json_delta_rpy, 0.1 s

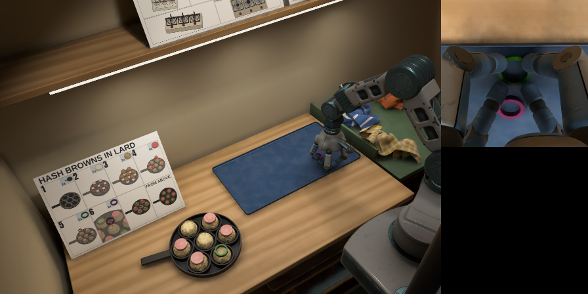R 504 -67 29, 0 0 -100, 71 71 0, 30, tips 0 -25 158, 25 0 158, 0 25 157, -25 0 158. Base. Camera -227 685 1024, 69 -30 -66, -47 -88 -9

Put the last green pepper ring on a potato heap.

{"arm": {"grip": 0.12}}
